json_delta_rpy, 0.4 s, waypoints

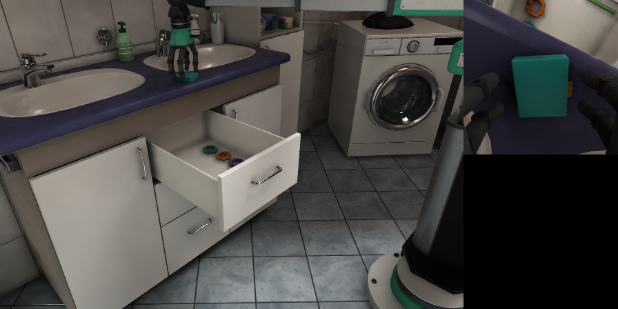R 511 -848 340, -1 0 -100, 90 44 0, 85, tips 18 -51 147, 18 50 146, -18 50 146, -18 -51 147. Camera 1246 145 688, -60 -63 -49, -71 70 -3

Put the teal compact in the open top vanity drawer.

{"arm": {"position": {"x": 0.1, "y": 0.3, "z": -13.8}, "rotation": {"roll": 0.1, "pitch": -0.3, "yaw": 0.0}, "thumb": {"thumb_x": 0.0, "thumb_y": -0.1, "thumb_z": -0.6}, "index": {"index_x": 0.0, "index_y": 0.3, "index_z": 0.0}, "middle": {"middle_x": 0.0, "middle_y": 0.3, "middle_z": 0.0}, "ring": {"ring_x": 0.0, "ring_y": -0.1, "ring_z": -0.1}}}
